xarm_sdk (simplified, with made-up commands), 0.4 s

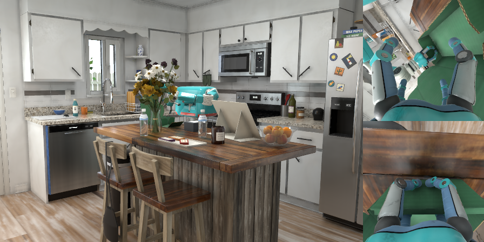R 469 -134 961, 0 -1 -100, -71 71 -1, 16, tips 0 -14 121, 14 0 121, 0 15 121, -15 0 121. L 440 61 1105, -21 -82 -54, -17 57 -80, 122, tips 0 68 123, 67 0 123, 0 -68 123, -67 0 123. Base. Camera 2311 2411 1340, -65 -75 -12, -75 66 0
right.set_servo_cartesian([468.9, -134.4, 960.6, -179.2, -0.4, -135.1])
right.set_gripper_position(105)
right.move_thumb(0.0, -14.1, 121.2)
right.move_index(14.2, 0.0, 121.2)
right.move_middle(0.0, 14.8, 120.8)
right.move_ring(-15.1, 0.0, 121.5)
left.set_servo_cartesian([439.7, 61.1, 1104.9, -123.7, -15.0, 175.6])
left.set_gripper_position(822)
left.move_thumb(0.0, 67.5, 123.2)
left.move_index(67.4, 0.0, 123.1)
left.move_middle(0.0, -67.8, 123.3)
left.move_ring(-67.4, 0.0, 123.2)
base.move(0.0, 0.0, 0.0)

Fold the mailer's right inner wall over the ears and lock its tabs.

right.set_servo_cartesian([469.1, -134.5, 960.4, -179.2, -0.4, -135.1])
right.set_gripper_position(88)
right.move_thumb(0.0, -14.0, 120.7)
right.move_index(12.5, -2.0, 120.3)
right.move_middle(0.0, 12.8, 119.8)
right.move_ring(-13.7, -2.0, 120.8)
left.set_servo_cartesian([452.0, 71.5, 1103.0, -108.9, -33.1, 183.2])
left.move_thumb(0.0, 67.0, 123.2)
left.move_index(67.8, 0.0, 123.0)
left.move_middle(0.0, -68.1, 123.2)
left.move_ring(-67.4, 0.0, 123.1)
